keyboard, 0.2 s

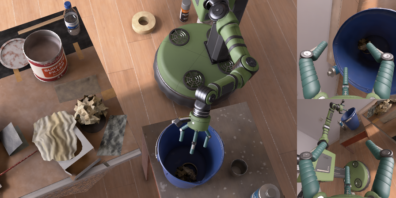R -92 1456 1343, 40 32 -86, -91 9 -40, 102. L 208 1609 524, -17 71 -69, -75 36 55, 102. Camera 1774, 2 91 42, 100 -2 0

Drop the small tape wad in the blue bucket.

L> d2 r34 w8
